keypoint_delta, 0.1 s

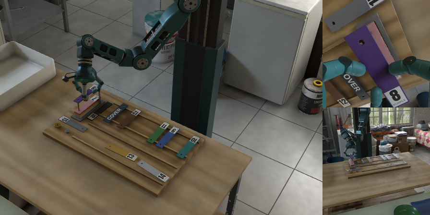R -293 1208 1534, 1 100 0, 3 0 100, 40, tips 0 -27 136, 25 15 136, -25 14 136. Base. Camera 1326, 2 64 77, 100 -3 0

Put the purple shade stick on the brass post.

R496502505502500516500500486t500501499i495497498m502499499
